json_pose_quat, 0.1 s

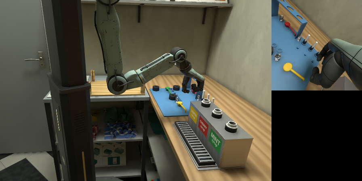R 528 -148 125, -1 0 -100, 96 -30 0, 12, tips 22 34 129, 23 79 131, 8 52 89, -13 48 80. Base. Camera -309 -800 533, 53 77 -37, 83 -56 3
{"arm": {"position": [0.528, -0.148, 0.125], "rotation": [0.000, 0.805, 0.593, -0.003], "gripper": 0.012, "thumb": [0.022, 0.034, 0.129], "index": [0.023, 0.079, 0.131], "middle": [0.008, 0.052, 0.089], "ring": [-0.013, 0.048, 0.080]}, "base": [0.000, 0.000, 0.000]}

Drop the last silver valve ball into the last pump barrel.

{"arm": {"position": [0.551, -0.104, 0.108], "rotation": [0.000, 0.823, 0.568, 0.002], "index": [0.023, 0.078, 0.131], "ring": [-0.013, 0.048, 0.079]}}
